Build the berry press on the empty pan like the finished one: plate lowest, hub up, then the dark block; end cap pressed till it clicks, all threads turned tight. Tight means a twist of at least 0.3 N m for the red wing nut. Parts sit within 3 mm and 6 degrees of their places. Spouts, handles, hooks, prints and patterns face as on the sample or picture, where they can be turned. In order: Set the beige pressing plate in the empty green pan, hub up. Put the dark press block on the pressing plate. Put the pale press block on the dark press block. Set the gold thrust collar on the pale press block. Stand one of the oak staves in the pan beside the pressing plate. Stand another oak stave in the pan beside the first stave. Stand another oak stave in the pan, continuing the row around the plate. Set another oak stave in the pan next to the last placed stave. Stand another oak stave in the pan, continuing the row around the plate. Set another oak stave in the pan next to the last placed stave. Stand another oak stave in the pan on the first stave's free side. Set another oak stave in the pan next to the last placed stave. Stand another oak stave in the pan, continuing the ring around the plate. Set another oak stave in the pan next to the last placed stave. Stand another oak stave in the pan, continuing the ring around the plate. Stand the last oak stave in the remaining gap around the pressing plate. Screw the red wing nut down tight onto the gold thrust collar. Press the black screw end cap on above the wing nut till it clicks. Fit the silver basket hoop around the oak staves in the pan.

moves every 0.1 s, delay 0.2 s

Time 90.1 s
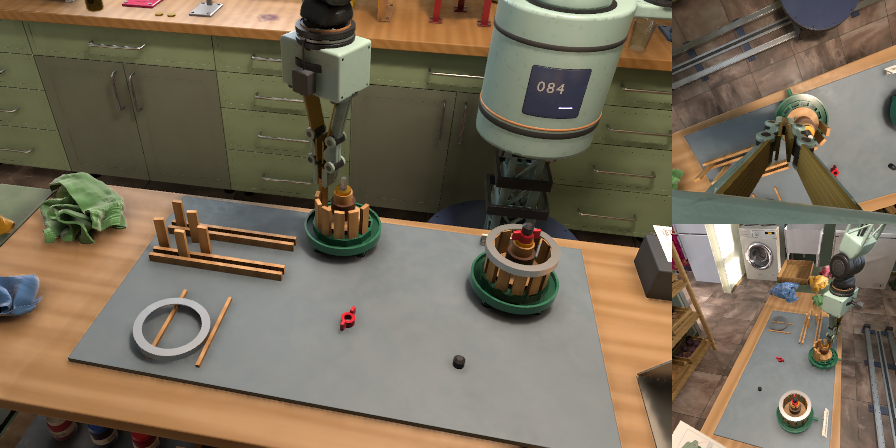C538 R495636462500600500577500437005e531443491

R500511500
R500511500
R500508500
hold
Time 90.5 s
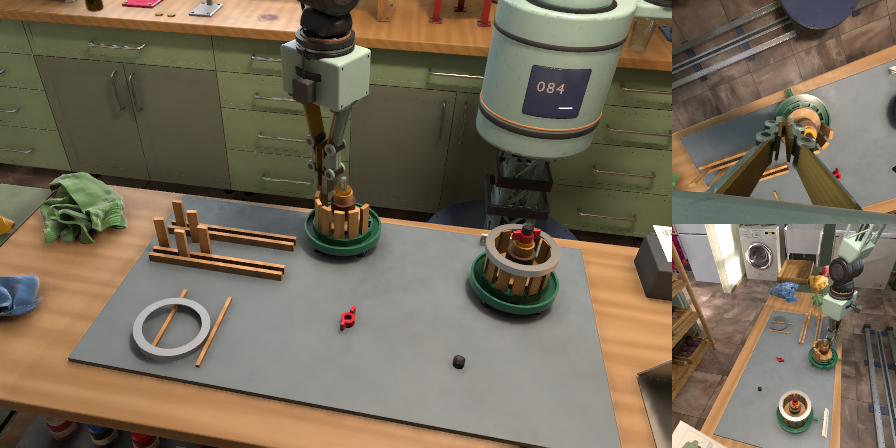C538 R495640462500600500577500437005e529445489

hold
R500501500500500500510
R500501500500500500508
hold
hold
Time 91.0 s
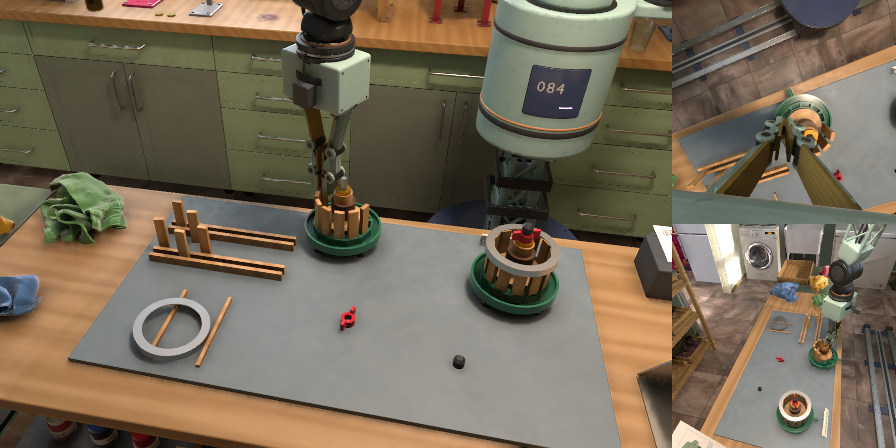C538 R495641462500600500577500437005e528447489

R500499500
R500494500
R500488500
R500482500500503500500
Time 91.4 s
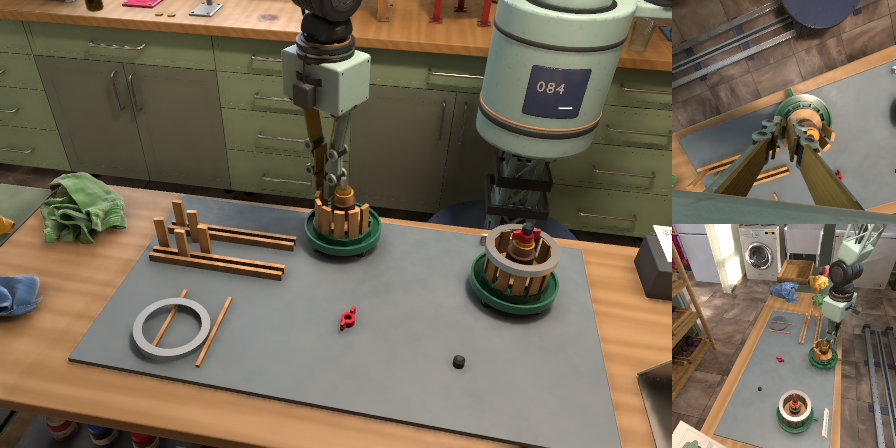C538 R495641462500600500577500437014e528447489

R500478500500508500508
R496476498500512500500
R490478495500515500500
R478489490500518499500
